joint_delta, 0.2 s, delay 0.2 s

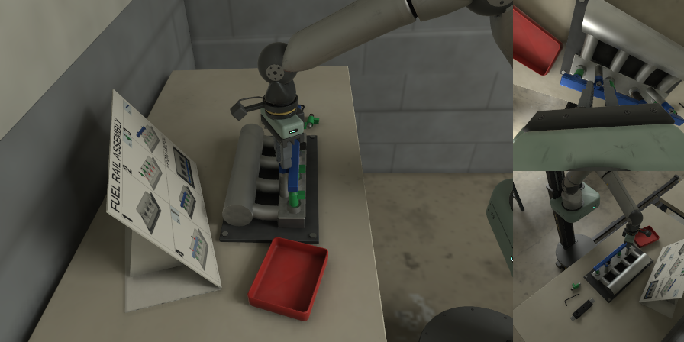R joints 0 31 -5 87 3 61 146, 602 -37 148, 0 0 -100, 47 -88 0, 18. Torso joints 516. Camera 542 707 729, 12 -77 -63, -99 -10 -8

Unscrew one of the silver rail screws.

R499502499502501496499500
